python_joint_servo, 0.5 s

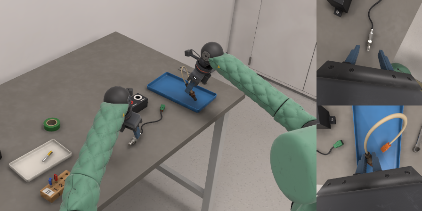R joints 27 60 -6 78 -117 84 -15, 791 -806 911, 37 5 -93, 13 -99 0, 16. L joints 70 -10 -72 63 -111 76 -18, 808 -420 925, 4 -39 -92, -100 -9 -1, 55. Torso joints 681. Camera 43 617 2000, 43 -68 -59, -83 -56 5
right.servo_j([0.467, 1.048, -0.102, 1.356, -2.039, 1.459, -0.263])
right.gripper.move(0.016)
left.servo_j([1.230, -0.171, -1.260, 1.102, -1.934, 1.332, -0.307])
left.gripper.move(0.055)
torso.move(0.681)

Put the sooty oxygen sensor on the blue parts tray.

right.servo_j([0.503, 0.999, -0.128, 1.298, -2.081, 1.437, -0.290])
right.gripper.move(0.013)
left.servo_j([1.229, -0.172, -1.261, 1.099, -1.934, 1.330, -0.309])
torso.move(0.682)
